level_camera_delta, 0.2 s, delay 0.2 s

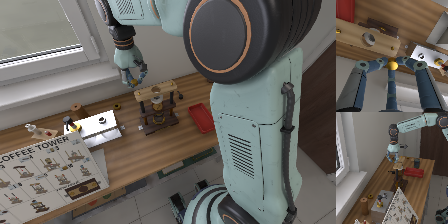R -132 395 430, 1 100 0, -98 1 -20, 21, tips 0 -18 146, 17 9 146, -16 9 146. Base. Camera 713, 0 81 58, 100 0 0

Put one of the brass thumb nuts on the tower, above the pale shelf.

R513512484499476499485t500507497i489494495m511494495 B500500500
